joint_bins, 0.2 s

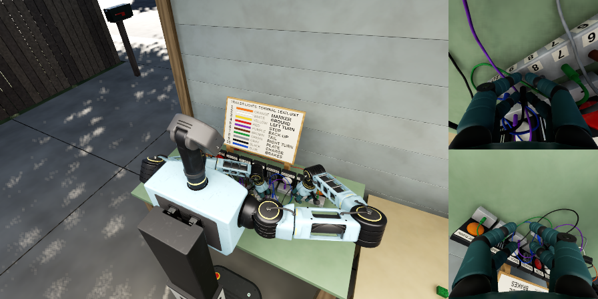R joints 94 74 -112 118 -98 62 89, 434 -278 201, 15 15 -98, -71 71 0, 19, tips 19 -18 131, 19 17 131, -19 18 131, -19 -18 131. L joints 56 3 -89 66 -132 67 126, 482 -63 56, 21 -10 -97, 55 83 3, 4, tips 19 10 131, 19 -10 131, -19 -11 131, -19 11 131. Torso joints 821. Base. Camera -316 -362 1154, 63 41 -66, 49 -87 -9

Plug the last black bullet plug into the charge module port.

128 128 128 128 128 128 128 43 128 128 128 128 128 128 128 128 128 128 128 128 127 127 128 126 128 127 127 9 128 128 128 128 128 128 128 128 128 128 128 128 128 128 128 128
